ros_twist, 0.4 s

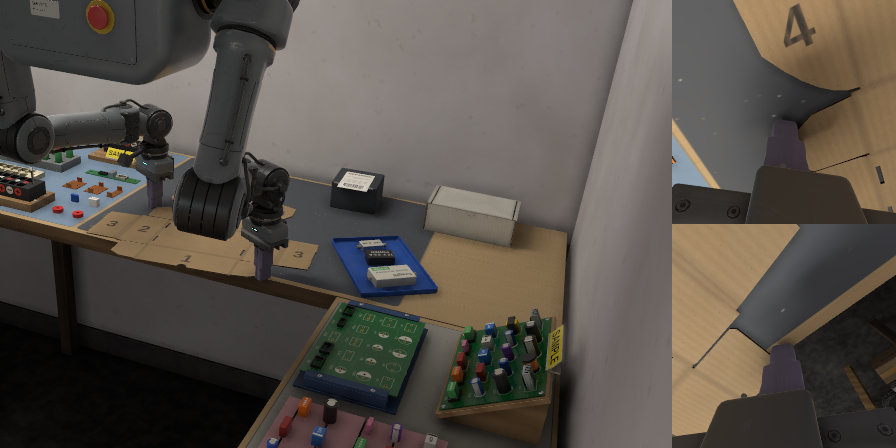R 215 -202 13, 0 0 -100, -47 -88 0, 0. L 417 175 14, 0 0 -100, -47 -88 0, 0. Base. Camera -976 -685 736, 87 25 -42, 31 -95 9

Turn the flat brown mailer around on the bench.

right_twist: {linear: {x: -0.054, y: 0.021, z: -0.002}, angular: {x: 0.00, y: 0.01, z: -0.25}}
right_gripper: {position: 0.000}
left_twist: {linear: {x: 0.068, y: 0.007, z: -0.004}, angular: {x: 0.02, y: 0.00, z: -0.26}}
left_gripper: {position: 0.000}
cmd_vel: {linear: {x: 0.000, y: 0.000}, angular: {z: 0.000}}
